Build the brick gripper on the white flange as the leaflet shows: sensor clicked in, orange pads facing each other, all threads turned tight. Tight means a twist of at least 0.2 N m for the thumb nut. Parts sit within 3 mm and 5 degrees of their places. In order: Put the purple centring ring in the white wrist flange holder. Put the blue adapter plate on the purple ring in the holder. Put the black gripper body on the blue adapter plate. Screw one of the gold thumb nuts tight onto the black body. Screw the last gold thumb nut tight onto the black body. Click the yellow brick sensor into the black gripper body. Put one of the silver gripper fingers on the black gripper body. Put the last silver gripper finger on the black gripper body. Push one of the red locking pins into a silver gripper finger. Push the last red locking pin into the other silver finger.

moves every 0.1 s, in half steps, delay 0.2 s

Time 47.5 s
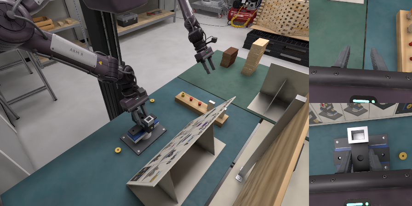C543 R485637367531590470431500428034e419526339 L580631455546577456431500427046e532542554

R498506501
R498514501
R497514502
R497508502
hold
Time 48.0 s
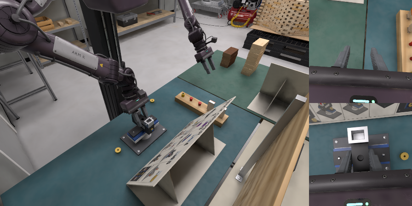C543 R485640367532590470430500428034e420528339 L580631455546577456431500427046e532542554

hold
R498502501500500500518
hold
hold
hold
hold
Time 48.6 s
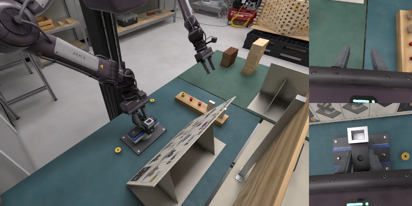C543 R485640367532590470431500428034e421528339 L579631455546577456431500427046e532542554

hold
R496484505
R491458508
R485438511500498500493
R480430514
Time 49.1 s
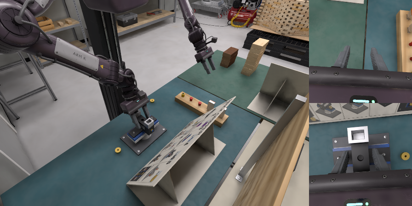C543 R485640367532590470431500428052e420528339 L580631455546577456431500427046e532542554

R467430515501490506500
R444434519504478511500
R424446516506472515500
R410462508506470518500
R409486495506470518500
